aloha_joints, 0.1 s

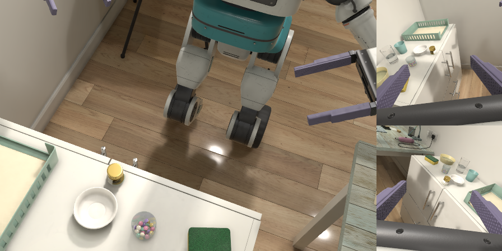R joints -15 46 65 124 -62 85 -42, 354 -351 207, 67 70 -27, 75 -64 20, 128. L joints 37 51 12 112 -70 87 -28, 442 229 253, 39 -85 -36, -92 -38 -9, 122. Torso joints 212. Camera 1026 124 956, -51 -12 -85, -34 94 7
[0.639, 0.898, 0.201, 1.956, -1.214, 1.525, -0.489, 0.95, -0.257, 0.806, 1.133, 2.167, -1.077, 1.487, -0.727, 1.00, 0.212]

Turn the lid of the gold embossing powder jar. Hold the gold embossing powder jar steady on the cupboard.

[0.609, 0.849, 0.126, 2.028, -1.328, 1.417, -0.440, 0.64, -0.279, 0.794, 1.001, 2.208, -1.159, 1.364, -0.623, 0.69, 0.212]
